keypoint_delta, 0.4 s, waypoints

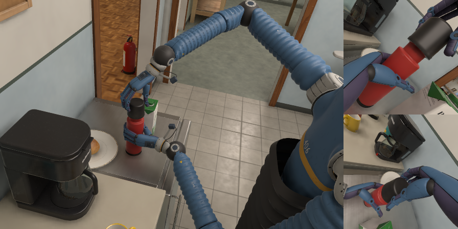R -50 745 1037, -4 100 0, -85 -3 -53, 77, tips 14 0 145, 22 91 143, 6 92 143, -11 86 139. L -61 873 1070, -46 0 89, 89 0 46, 57, tips 14 -7 147, 23 -84 140, 6 -73 141, -11 -81 137. Camera 958, 7 60 80, 99 -12 0

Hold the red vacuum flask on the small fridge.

R500518499487500493513501509t502536502i498469495m500484498r501497500 L500500500487501493513500507t500469500i499521498m500512496r501508499
